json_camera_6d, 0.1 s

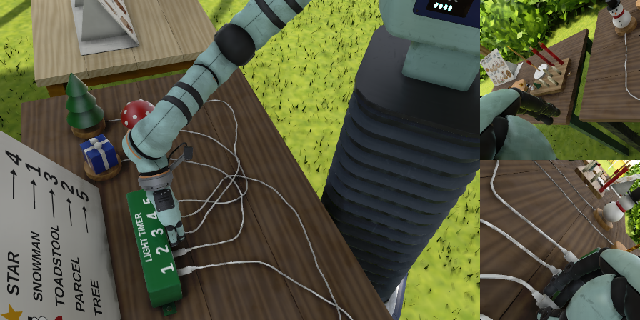R -136 150 845, -4 67 74, 33 71 -62, 12, tips 16 29 104, 22 53 106, 6 54 106. L 463 110 555, -3 67 74, 40 -67 63, 81, tips 13 10 103, 18 -89 104, 3 -90 105. Base. Camera 777, 3 -67 -74
{"right": {"position": [-0.136, 0.150, 0.845], "rotation": [0.942, -0.226, 0.249, 0.335, 0.707, -0.623], "gripper": 0.012, "thumb": [0.016, 0.029, 0.104], "index": [0.022, 0.053, 0.106], "middle": [0.006, 0.054, 0.106]}, "left": {"position": [0.463, 0.110, 0.555], "rotation": [-0.916, -0.314, 0.250, 0.401, -0.670, 0.625], "gripper": 0.081, "thumb": [0.013, 0.010, 0.103], "index": [0.018, -0.089, 0.104], "middle": [0.003, -0.090, 0.105]}, "base": [0.000, 0.000, 0.000]}

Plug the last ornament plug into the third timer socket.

{"right": {"position": [-0.131, 0.134, 0.836], "rotation": [0.942, -0.226, 0.249, 0.335, 0.707, -0.623], "gripper": 0.018, "thumb": [0.016, 0.024, 0.104], "index": [0.022, 0.058, 0.106], "middle": [0.006, 0.058, 0.106]}, "left": {"position": [0.464, 0.110, 0.556], "rotation": [-0.916, -0.315, 0.250, 0.401, -0.669, 0.626], "gripper": 0.081, "thumb": [0.013, 0.010, 0.103], "index": [0.018, -0.089, 0.104], "middle": [0.003, -0.090, 0.105]}, "base": [0.000, 0.000, 0.000]}
